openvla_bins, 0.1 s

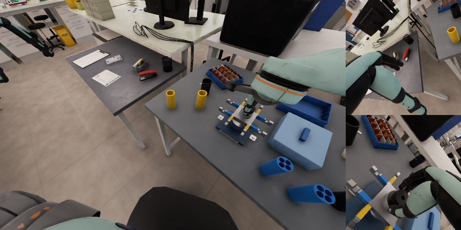R 254 -25 387, 6 60 80, 64 -64 42, 36, tips 13 15 105, 17 63 105, 3 63 105. L -308 -109 243, 6 59 80, -26 78 -56, 81, tips 13 10 103, 18 -89 104, 3 -90 105. Base. Camera 438, -5 -59 -80

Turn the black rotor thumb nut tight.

128 128 128 126 104 96 112 128 128 128 128 128 128 128 128 128 128 128 128 128 128 128 255 128 128 128 128 128 128 128 128 128 128 128 128
